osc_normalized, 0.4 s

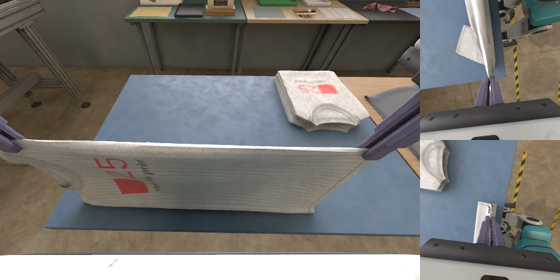R 297 -275 256, 0 0 -100, -100 2 0, 5. L 312 346 257, 0 0 -100, -100 2 0, 5. Base. Head 0 53. Camera 144 0 485, 60 0 -80, 0 -100 0

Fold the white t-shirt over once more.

[0.102, 0.003, -0.069, 0.000, 0.000, 0.000, 0.89, 0.100, 0.003, -0.071, 0.000, 0.000, 0.000, 0.90, 0.000, 0.000, 0.000, 0.000, 0.000]
